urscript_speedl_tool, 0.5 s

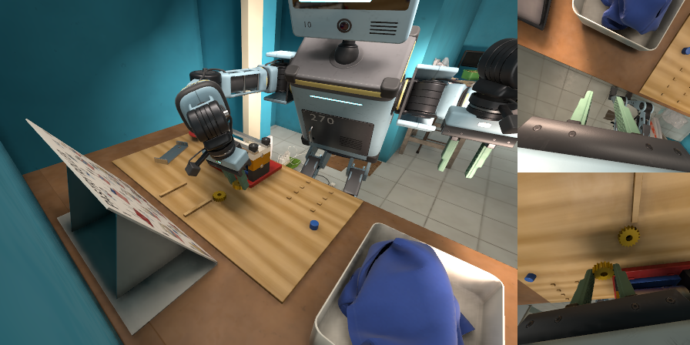R -48 393 541, 26 93 25, -79 6 60, 35. L 429 274 442, 0 100 0, -86 0 50, 39. Base. Camera 470, 1 55 83, 100 -2 0

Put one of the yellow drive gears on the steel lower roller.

speedl(in_tool([-0.120, 0.140, -0.115, 0.24, 0.49, -0.66]), a=5) # right
rq_move(210) # right
speedl(in_tool([0.000, 0.000, 0.000, 0.00, 0.00, 0.00]), a=5) # left
rq_move(165) # left
set_base([0.000, 0.000, 0.000])
